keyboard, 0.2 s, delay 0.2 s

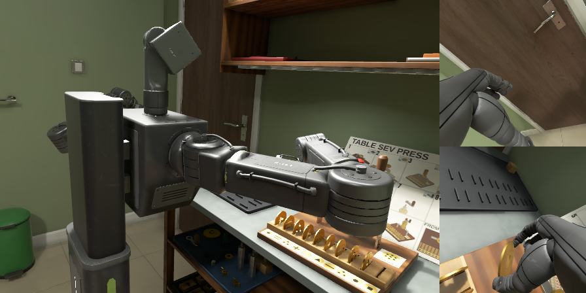R 261 345 827, 0 100 2, 29 -2 96, 33, tips 12 8 104, 13 70 105, 6 37 53, -9 36 47, -18 35 43. L -337 251 1402, 16 94 30, -44 34 -83, 81, tips 13 10 103, 18 -89 104, 3 -90 105, -11 -90 102, -24 -88 86. Base. Camera 1304, 1 24 97, 100 -6 0

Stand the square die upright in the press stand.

R> d5 r5 s54 i3 e6 j7 x15
